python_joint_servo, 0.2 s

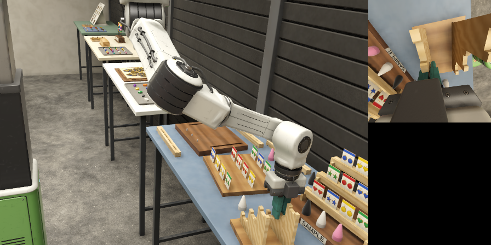R joints 100 78 -119 105 70 -67 111, 611 -397 82, -1 0 -100, -99 16 1, 8. Torso joints 593. Base. Camera 50 -1043 671, 35 86 -38, 93 -36 5
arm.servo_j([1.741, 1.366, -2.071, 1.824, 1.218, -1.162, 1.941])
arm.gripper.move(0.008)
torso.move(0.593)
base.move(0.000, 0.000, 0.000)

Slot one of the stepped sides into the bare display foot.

arm.servo_j([1.748, 1.384, -2.054, 1.851, 1.232, -1.180, 1.947])
arm.gripper.move(0.000)
